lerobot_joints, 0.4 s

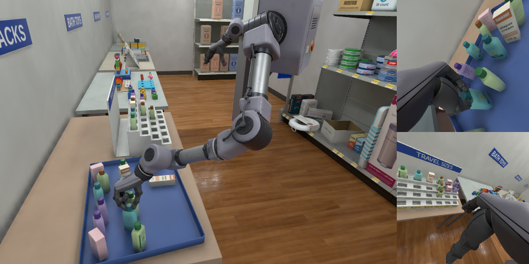R joints 24 37 132 -142 110 -155, 433 -248 468, 0 0 -100, 100 0 0, 96, tips 15 -12 123, 26 105 124, 5 106 125, -16 106 122, -40 102 103. L joints -25 42 85 4 -34 41, 320 610 117, -9 22 -97, -93 -36 0, 17, tips 15 -26 124, 21 -57 126, 5 -58 125, -11 -40 66, -27 -37 59. Torso joints 756. Base. Camera -216 1072 742, 44 -78 -44, -86 -50 3
{"right_j1.pos": 23.5, "right_j2.pos": 36.9, "right_j3.pos": 131.7, "right_j4.pos": -141.5, "right_j5.pos": 110.0, "right_j6.pos": -154.8, "right_grip.pos": 100, "right_thumb_x.pos": 15.0, "right_thumb_y.pos": -12.0, "right_thumb_z.pos": 123.1, "right_index_x.pos": 25.9, "right_index_y.pos": 105.4, "right_index_z.pos": 124.4, "right_middle_x.pos": 5.0, "right_middle_y.pos": 106.3, "right_middle_z.pos": 125.3, "right_ring_x.pos": -16.1, "right_ring_y.pos": 106.2, "right_ring_z.pos": 121.7, "right_little_x.pos": -39.7, "right_little_y.pos": 102.0, "right_little_z.pos": 103.2, "left_j1.pos": -24.9, "left_j2.pos": 42.3, "left_j3.pos": 84.9, "left_j4.pos": 4.0, "left_j5.pos": -34.4, "left_j6.pos": 40.9, "left_grip.pos": 18, "left_thumb_x.pos": 14.7, "left_thumb_y.pos": -25.6, "left_thumb_z.pos": 124.3, "left_index_x.pos": 21.3, "left_index_y.pos": -56.8, "left_index_z.pos": 125.8, "left_middle_x.pos": 5.0, "left_middle_y.pos": -58.4, "left_middle_z.pos": 125.3, "left_ring_x.pos": -11.3, "left_ring_y.pos": -40.1, "left_ring_z.pos": 65.6, "left_little_x.pos": -27.0, "left_little_y.pos": -37.3, "left_little_z.pos": 59.3, "t1.pos": 756.0, "forward.pos": 0.0, "left.pos": 0.0, "turn_left.pos": 0.0}

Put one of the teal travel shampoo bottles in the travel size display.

{"right_j1.pos": 23.5, "right_j2.pos": 36.9, "right_j3.pos": 131.6, "right_j4.pos": -141.6, "right_j5.pos": 110.0, "right_j6.pos": -154.9, "right_grip.pos": 100, "right_thumb_x.pos": 15.0, "right_thumb_y.pos": -12.0, "right_thumb_z.pos": 123.1, "right_index_x.pos": 25.9, "right_index_y.pos": 105.4, "right_index_z.pos": 124.4, "right_middle_x.pos": 5.0, "right_middle_y.pos": 106.3, "right_middle_z.pos": 125.3, "right_ring_x.pos": -16.1, "right_ring_y.pos": 106.2, "right_ring_z.pos": 121.8, "right_little_x.pos": -39.7, "right_little_y.pos": 102.0, "right_little_z.pos": 103.2, "left_j1.pos": -32.1, "left_j2.pos": 51.5, "left_j3.pos": 93.7, "left_j4.pos": 4.4, "left_j5.pos": -38.2, "left_j6.pos": 50.7, "left_grip.pos": 1, "left_thumb_x.pos": 15.7, "left_thumb_y.pos": -40.0, "left_thumb_z.pos": 121.4, "left_index_x.pos": 21.3, "left_index_y.pos": -52.9, "left_index_z.pos": 123.6, "left_middle_x.pos": 5.0, "left_middle_y.pos": -53.2, "left_middle_z.pos": 123.2, "left_ring_x.pos": -11.3, "left_ring_y.pos": -40.1, "left_ring_z.pos": 62.6, "left_little_x.pos": -27.0, "left_little_y.pos": -37.3, "left_little_z.pos": 56.3, "t1.pos": 756.1, "forward.pos": 0.0, "left.pos": 0.0, "turn_left.pos": 0.0}
